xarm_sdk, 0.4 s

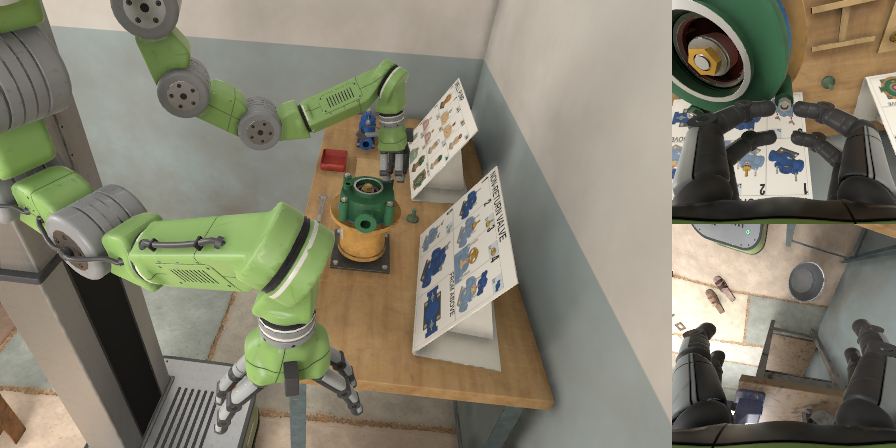R 445 -360 308, 0 -1 -100, 96 28 0, 126, tips 18 -82 142, 18 82 142, -18 82 142, -18 -82 142. L 590 339 219, 21 -3 -98, 18 98 0, 16, tips 19 16 130, 18 -16 130, -18 -16 130, -18 16 130. Base. Camera 511 -654 836, -6 78 -62, 99 11 5
right.set_servo_cartesian([445.2, -359.6, 307.5, -179.8, 0.6, 106.0])
right.set_gripper_position(850)
right.move_thumb(18.5, -82.2, 142.0)
right.move_index(18.4, 82.0, 141.8)
right.move_middle(-18.4, 82.3, 142.2)
right.move_ring(-18.4, -82.2, 142.0)
left.set_servo_cartesian([589.9, 339.4, 219.1, 179.8, 12.0, 169.8])
left.set_gripper_position(109)
left.move_thumb(18.6, 16.0, 130.2)
left.move_index(18.4, -16.2, 130.4)
left.move_middle(-18.4, -15.5, 130.1)
left.move_ring(-18.4, 15.9, 130.3)
base.move(0.0, 0.0, 0.0)

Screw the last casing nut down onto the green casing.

right.set_servo_cartesian([445.4, -359.6, 307.5, -179.8, 0.6, 106.0])
right.move_thumb(18.5, -82.7, 141.5)
right.move_index(18.4, 81.7, 141.8)
right.move_middle(-18.4, 82.2, 142.2)
right.move_ring(-18.4, -82.1, 142.2)
left.set_servo_cartesian([585.9, 354.7, 219.7, 180.0, 12.3, 224.0])
left.set_gripper_position(108)
left.move_thumb(18.6, 16.4, 130.2)
left.move_index(18.4, -16.6, 130.5)
left.move_middle(-18.4, -15.2, 130.1)
left.move_ring(-18.4, 15.1, 130.3)
